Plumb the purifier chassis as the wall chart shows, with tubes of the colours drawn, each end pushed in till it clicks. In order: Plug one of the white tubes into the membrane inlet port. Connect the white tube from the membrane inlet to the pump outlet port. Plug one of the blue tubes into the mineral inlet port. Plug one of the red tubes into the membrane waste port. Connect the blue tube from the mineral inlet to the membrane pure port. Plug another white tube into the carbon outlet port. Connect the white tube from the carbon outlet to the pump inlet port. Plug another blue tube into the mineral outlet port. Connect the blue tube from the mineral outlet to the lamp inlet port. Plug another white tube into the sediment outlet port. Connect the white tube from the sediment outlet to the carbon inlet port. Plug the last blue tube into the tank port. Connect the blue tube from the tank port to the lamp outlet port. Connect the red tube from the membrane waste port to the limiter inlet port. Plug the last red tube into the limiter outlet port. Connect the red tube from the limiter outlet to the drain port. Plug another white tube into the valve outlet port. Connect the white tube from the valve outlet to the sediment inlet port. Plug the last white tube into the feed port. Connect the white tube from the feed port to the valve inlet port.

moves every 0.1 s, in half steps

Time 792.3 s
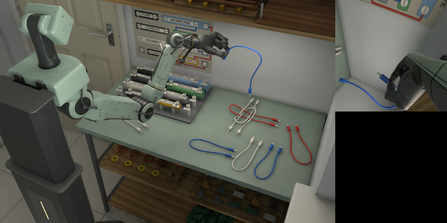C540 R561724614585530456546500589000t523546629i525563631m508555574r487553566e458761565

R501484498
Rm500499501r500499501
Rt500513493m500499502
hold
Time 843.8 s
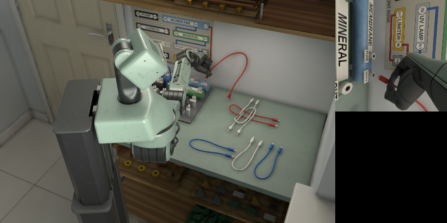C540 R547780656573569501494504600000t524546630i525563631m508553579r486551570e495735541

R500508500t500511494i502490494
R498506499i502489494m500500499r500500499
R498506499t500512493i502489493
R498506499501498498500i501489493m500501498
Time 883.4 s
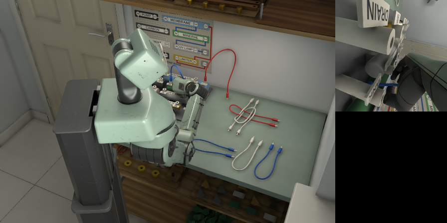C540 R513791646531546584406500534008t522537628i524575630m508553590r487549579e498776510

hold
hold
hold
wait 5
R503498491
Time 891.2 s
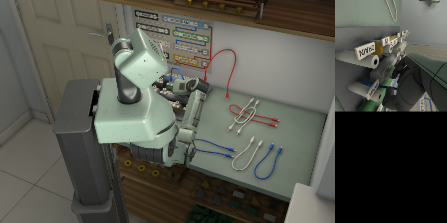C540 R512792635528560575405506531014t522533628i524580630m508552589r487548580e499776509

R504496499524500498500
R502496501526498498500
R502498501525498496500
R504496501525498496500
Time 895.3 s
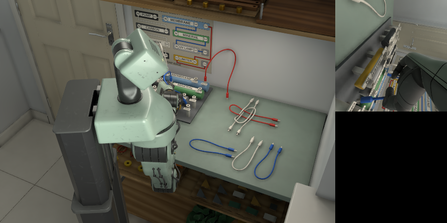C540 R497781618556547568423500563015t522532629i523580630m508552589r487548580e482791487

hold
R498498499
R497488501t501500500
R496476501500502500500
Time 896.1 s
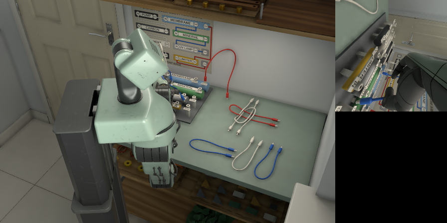C540 R494774619562547562429500571015t523532628i523580630m508552589r487549580e479789492

R471494505501526498500t499501500
R466498505500530500500
R465504505500532500500
R466510505503534499500
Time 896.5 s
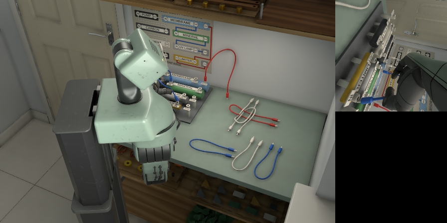C540 R487774620575547546448501585014t522533629i523580630m508552589r487549580e472787495

R469518504503532499500r500499500
R472526503500528500500
R478530503500524500500
R482534502501518498500
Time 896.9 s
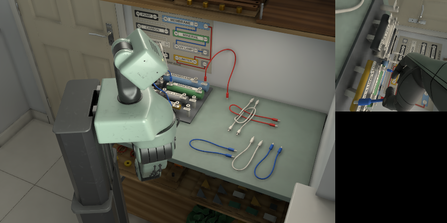C540 R482780620583547530466500594014t522533629i523580630m508552589r487548580e465785499

R489534501500510500500t500499500r500500499
R496528501500506500500
R500516500
hold
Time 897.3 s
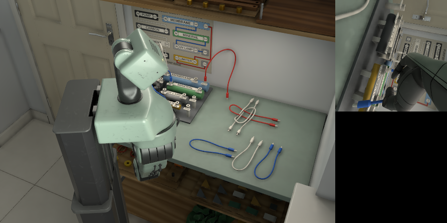C540 R481785620584547526470500595015t522532628i523580630m508552589r487548580e464784499

hold
hold
R491500501
R484500505
R481500506
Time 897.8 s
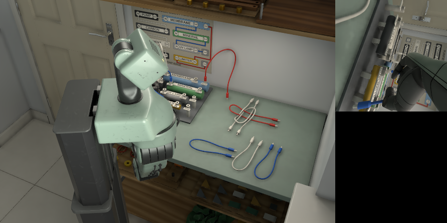C540 R480785621584547526470500595015t522532628i523580630m508552589r487548580e463784499

R481500506t500500501
hold
hold
Rt501501500
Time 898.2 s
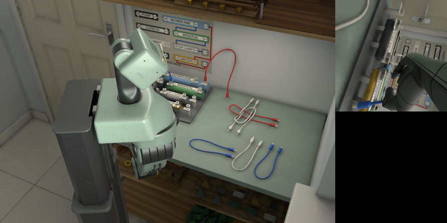C540 R477785622584547526470500595015t522532629i523580630m508552589r487548580e462783500

hold
Rm499495501r500496502
Rm499500507r499501508
Rm499503510r499502509
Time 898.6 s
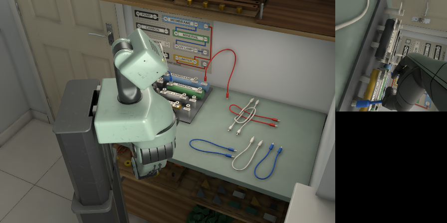C540 R477785622584547526470500595013t523533629i523580630m507549592r486546583e462783500

Rm499504510r499503510
R498498499m499505510r499503510
Rm500506510r499504510
Ri500499500m500506510r499505510
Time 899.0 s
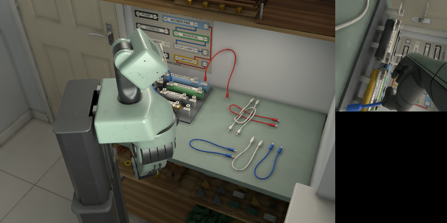C540 R477785622584547526470500595016t523533629i523581630m507555605r485551597e462783500

Rm500507510r500506509
Rm500508510r500507509
Rm500509509r500508509
Rm500509509r500508509
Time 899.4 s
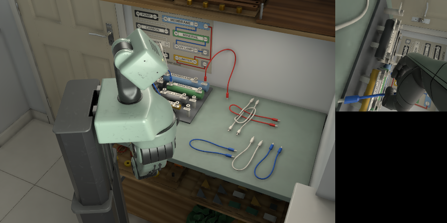C540 R477785622584547526470500595020t523533629i524582631m507562617r484560610e462783500

Rm500510509r500509508
Rm500511508r500510508
Rm500512508r500511507
Rm500512507r500511507
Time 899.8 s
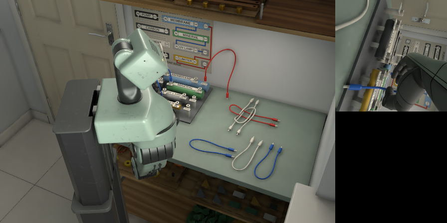C540 R477785622584547526470500595026t523533629i524581631m506575628r484573621e462783500

Rm500513506r500512506
Rm500514506r500511505
Rm500514505r500509505
Rm500511504r500506504
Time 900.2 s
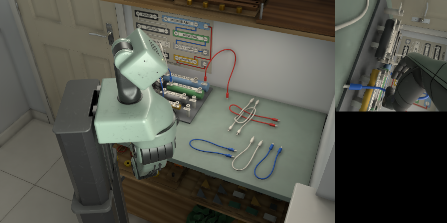C540 R477785622584547526470500595034t523533629i523580630m506593637r484587628e462783500

Rm500508504r500504504
Rm500505503r500504504
Rm500505503r500504504
Rm500505503r500504503
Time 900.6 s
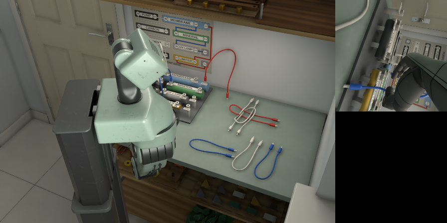C540 R477785622584547526470500595039t523533629i523580630m505602642r485593634e462783500

Rm500504503r500504503
Rm500504503r500504503
Rm500504503r500504503
Rm500505503r500504503
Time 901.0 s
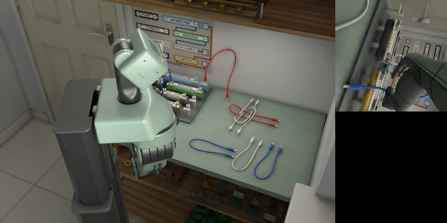C540 R477785622584547526470500595042t523533629i523580630m505609646r484598638e462783500

Rm500505502r500505503
Rm500505502r500505502
Rm500505502r500505502
R495500496500498500500t499501499i500499500m501451477r500454475
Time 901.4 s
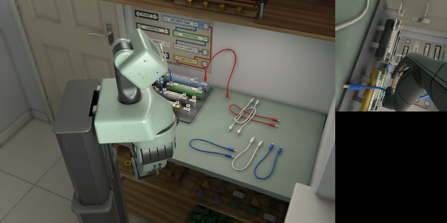C540 R477785622584547526470500595046t523533629i523580630m505616649r484605642e462783500

R484498490500496500500t500503499i501497499m503437441r502443438
R478496484500494500500t499501500i500499500
R475494481501488498500t500502499i500498499
R477498480501482498500t500504498i500496498
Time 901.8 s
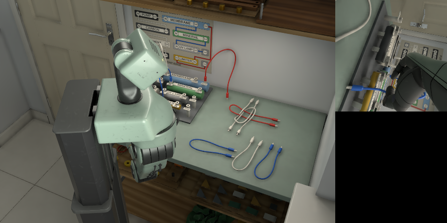C540 R473784619583546531465500594011t522535628i524578630m508553591r486548581e462785497

R482502477501476498500t500499500i500500501r500500499
R488504475501472498500
R492506474501468496500
R496508475501466496500i500501500
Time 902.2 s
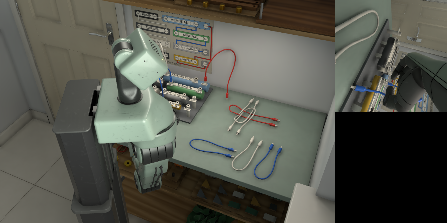C540 R469785614575544548446501584011t522535628i524577631m508553590r486548580e466791487

R500510477501464496500
R505512479501464498500
R509516480501466498500
R510516482501466496500
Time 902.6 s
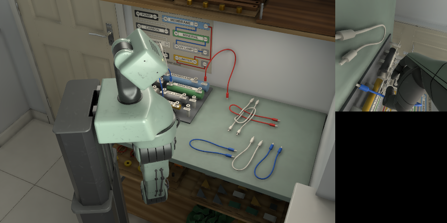C540 R469788610561542567425502566012t522534628i524578630m508553590r486548580e472795476

R513516486501468496500
R517518489501472498500
R518520491501474498500
R521520494501478498500
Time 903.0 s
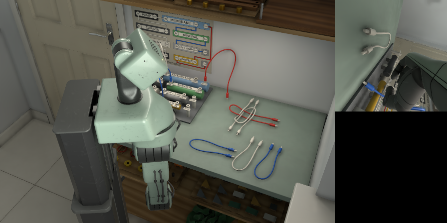C540 R471792608545540580412503548012t522534628i524578630m508553590r486548580e476797470

R523520500500484500500
R521518505498488499500
R520516509
R516510508500498500500
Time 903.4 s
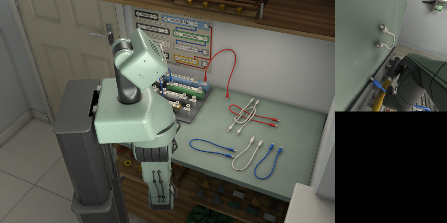C540 R476795609538540583408504540012t522534628i524578630m508553590r486548580e478797471

hold
R502500501
R500500500
hold
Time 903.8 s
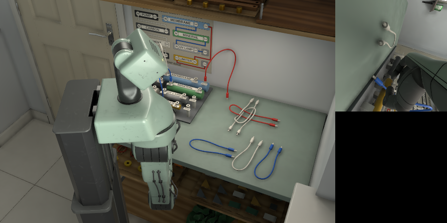C540 R477796609537540584408504539012t522534628i524578630m508553590r486548580e479797471

R502504505499498502500
R506508513499496504500t500503499i500497499m500500499r500500499
R510510520497496508500t500501500i500499500r500501500
R511514525495496509500t500502499i500498499
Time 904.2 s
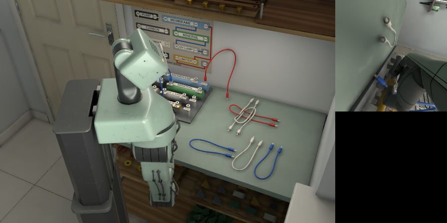C540 R478798612534543584407500537010t522536628i524576630m508553589r486549579e479796473

R511514525495496509500t500506498i501495498m500500497r500500497
R510510520497498508500t500499500i500500501m500500501r500499500
R506508513498498506500t500502500i500497500m500500499r500500499
R502502505t500498502i500503501m500500502r500500502
